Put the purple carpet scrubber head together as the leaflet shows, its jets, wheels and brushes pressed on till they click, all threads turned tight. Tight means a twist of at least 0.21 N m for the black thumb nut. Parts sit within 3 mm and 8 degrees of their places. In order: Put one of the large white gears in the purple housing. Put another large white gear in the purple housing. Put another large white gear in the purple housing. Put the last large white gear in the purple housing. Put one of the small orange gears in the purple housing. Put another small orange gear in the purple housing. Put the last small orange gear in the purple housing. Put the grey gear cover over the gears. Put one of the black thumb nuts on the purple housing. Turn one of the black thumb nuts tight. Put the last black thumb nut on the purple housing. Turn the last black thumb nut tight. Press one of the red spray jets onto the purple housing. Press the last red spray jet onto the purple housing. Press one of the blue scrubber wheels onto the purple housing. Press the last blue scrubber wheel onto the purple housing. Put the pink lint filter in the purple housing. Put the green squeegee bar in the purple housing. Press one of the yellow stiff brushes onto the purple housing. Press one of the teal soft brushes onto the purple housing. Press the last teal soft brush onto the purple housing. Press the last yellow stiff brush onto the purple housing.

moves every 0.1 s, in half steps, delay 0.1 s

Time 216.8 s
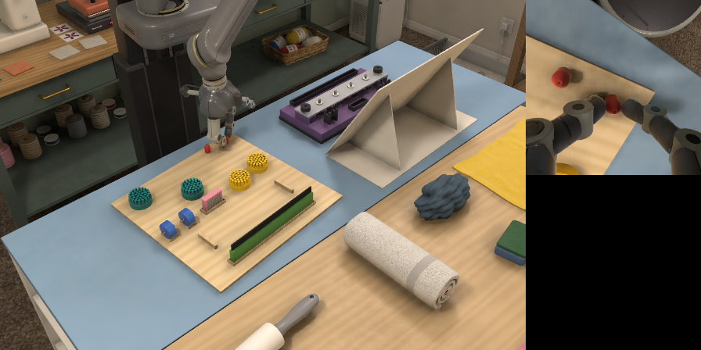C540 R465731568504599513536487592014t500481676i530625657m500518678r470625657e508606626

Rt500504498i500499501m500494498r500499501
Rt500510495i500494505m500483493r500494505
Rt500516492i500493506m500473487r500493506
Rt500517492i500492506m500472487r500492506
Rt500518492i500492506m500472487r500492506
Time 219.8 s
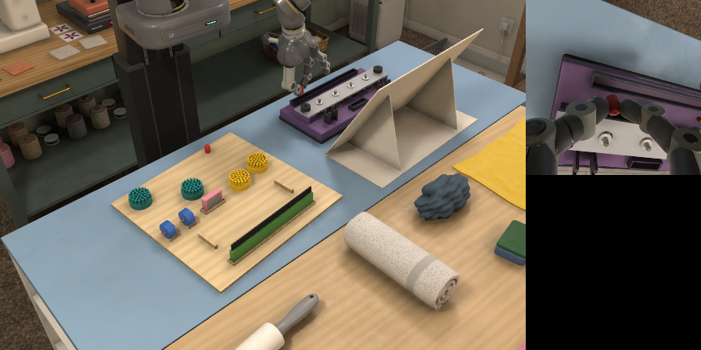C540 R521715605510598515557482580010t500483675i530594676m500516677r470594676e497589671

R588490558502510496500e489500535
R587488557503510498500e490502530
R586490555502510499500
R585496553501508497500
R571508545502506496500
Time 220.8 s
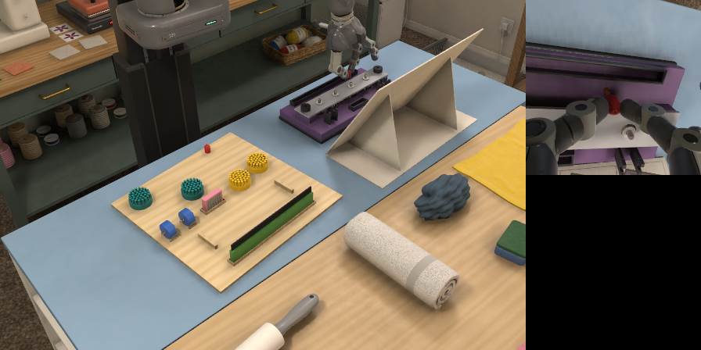C540 R554719628515598516567479571010t500483675i530594676m500516677r470594676e497595683

hold
hold
R498506501498500501500
R498514504495500503500
R498516504
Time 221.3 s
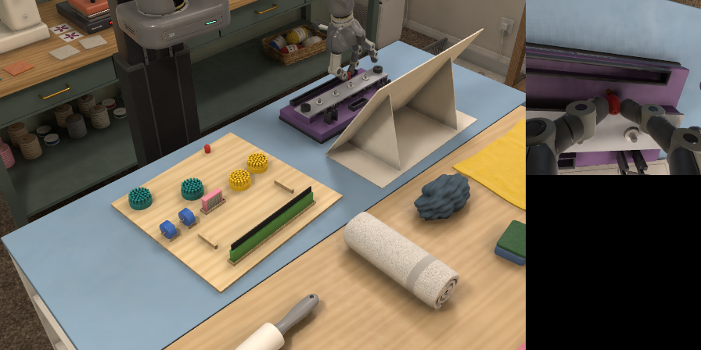C540 R554720627514598515567480572010t500483675i530594676m500516677r470594676e498596684

R498516501
R499514498
R499512498
R500506500
hold
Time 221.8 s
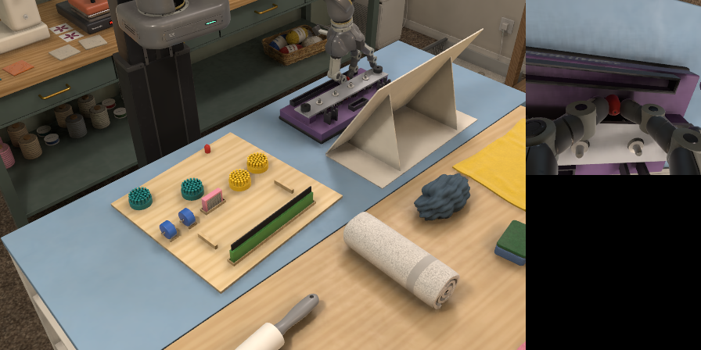C540 R554724628513598513567481572010t500483675i530594676m500516677r470594676e499599685

hold
R500504500t500520491m500468483
R500510500t500524489m500462479
R500514500t500524488m500462478
R500518500t500524488m500461478
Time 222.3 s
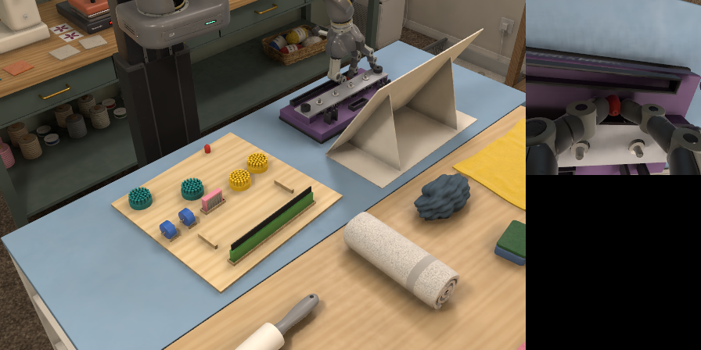C540 R554725628513598513567481572009t500484675i530594676m500516677r470594676e499599685

R500524500
R501526502t500524488m500462479
R501526502
hold
R504516502
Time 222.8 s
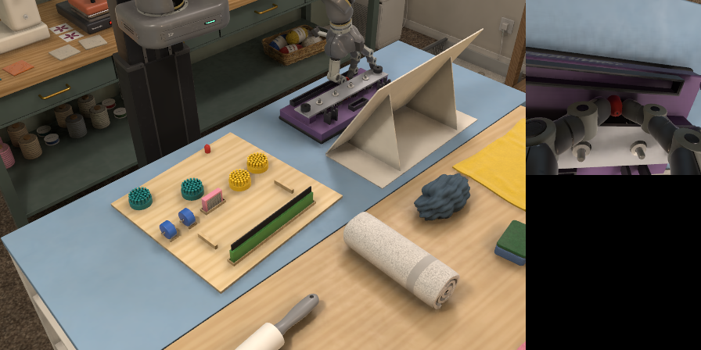C540 R553725627514598513567481572009t500486674i530594676m500518677r470595675e500600685

R502506503
R501496502
R503488501
R502488499
R500490500500500500500
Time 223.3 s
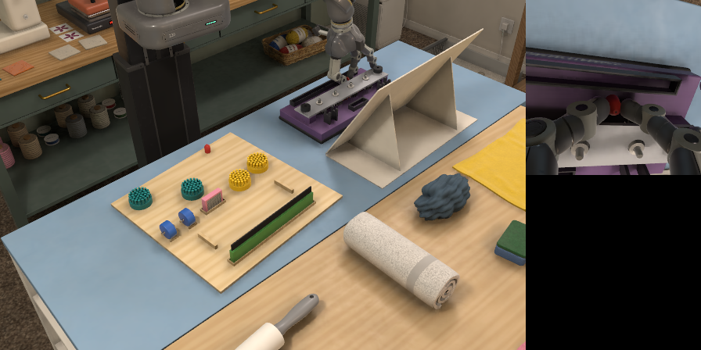C540 R554725628513598513567482572009t500484675i530594676m500516677r470595676e499599685

hold
hold
Rt500513494m500480491
Rt500501500m500499500
Rt500499500m500501500
Rt500498500m500503500
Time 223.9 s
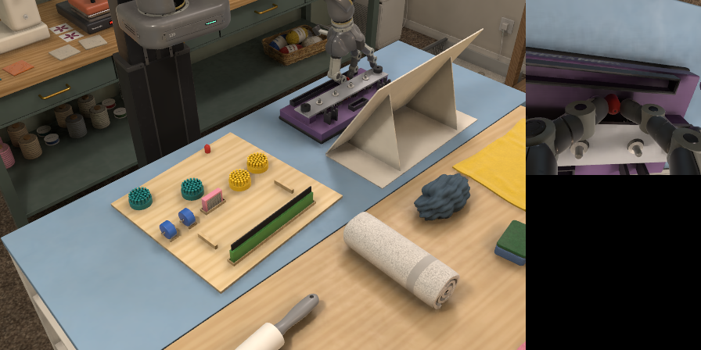C540 R554724628513598513567482572012t500482676i530594676m500517678r470595676e499599685

Rt500497499m500504499
Rt500495500i500509496m500504500r500509496
Rt500494500i500516491m500504500r500519490
Ri500517491
Ri500516490r500516489
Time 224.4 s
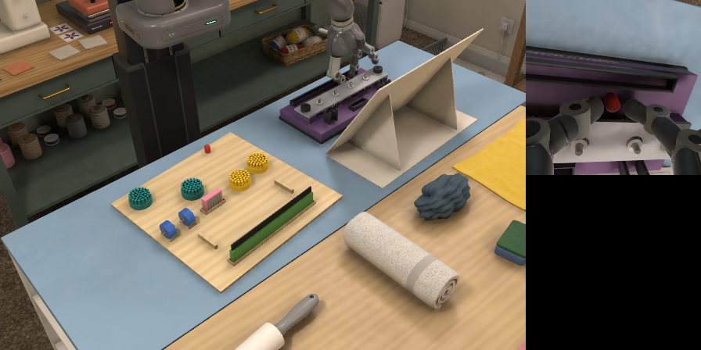C540 R554723628513598513567482572021t500477675i530605671m500522678r470607670e498598685

Ri500513491r500513490
R499490498i500511491r500510492
R499474498i500508494r500506495e490490506
R487462494t500498500m500502500
R463462483i500502498r500502499
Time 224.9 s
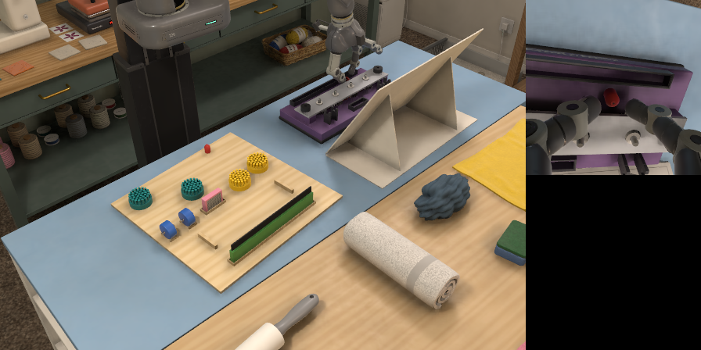C540 R553720627513598513567482572025t500475676i530624658m500523678r470623658e497597685

R437470471
R416484460498498501500
R406492455e490480487
R405498453e497486483
R404500452499500503500e500488477
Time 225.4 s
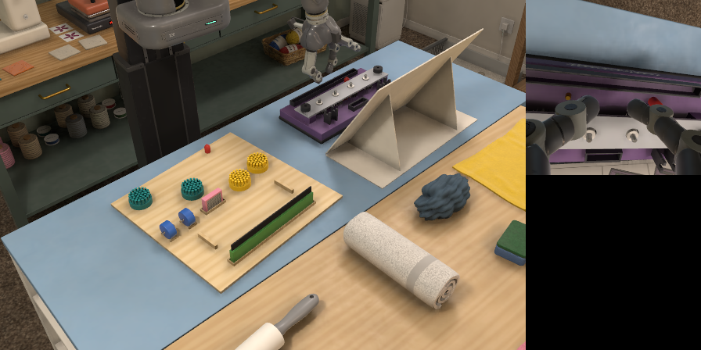C540 R533714618513598513566482573028t500473676i530624657m500524678r470625657e492589683

R404500452e502490473
R404500452499498503500e506492468
R406500450e510496463
R407500445e515500456
R410500443499500503500
